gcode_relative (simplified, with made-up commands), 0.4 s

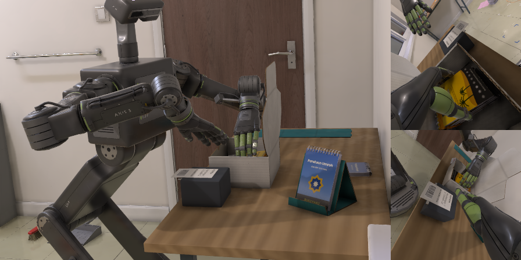R 410 -262 143, 10 0 -99, -4 100 0, 29, tips 57 103 75, 27 142 99, 4 154 102, -18 145 98, -40 123 85. L 391 57 64, 11 3 -99, -20 98 1, 96, tips 22 1 126, 22 -111 122, 3 -109 125, -13 -108 121, -28 -110 98. Base. Camera 1120 -1389 539, -52 82 -23, 85 51 -7

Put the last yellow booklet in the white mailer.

T1 M100 (thumb) -0.6 0.2 -1.1
T1 M100 (index) -0.4 -0.5 0.5
T2 G91 G1 X-0.1 Y0.2 Z6.8
T2 M100 (thumb) 0.1 22.4 -5.2
T2 M100 (index) -0.4 -9.8 -6.1
T2 M100 (middle) -0.3 -8.2 -4.2
T2 M100 (ring) -1.2 -6.4 -3.0
T2 M100 (little) 0.0 -4.8 -4.1
